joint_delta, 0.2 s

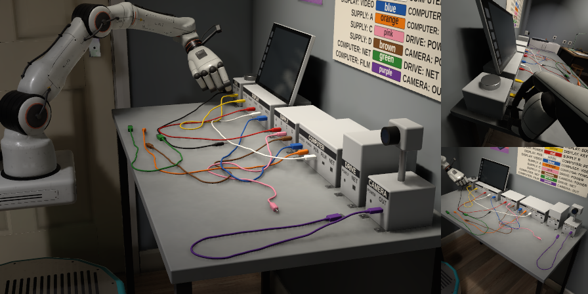R joints -36 42 63 -82 108 110, 726 236 832, 43 -11 -90, -6 -99 9, 0, tips 24 54 154, 27 79 157, 9 64 89, -14 62 80, -31 59 72. Torso joints 290. Base. Camera 189 -1816 1327, 23 92 -31, 97 -24 -1

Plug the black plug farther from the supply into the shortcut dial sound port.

R502507488498501493500t505519490i503480487m500500500r500500500l501500500 B500500500
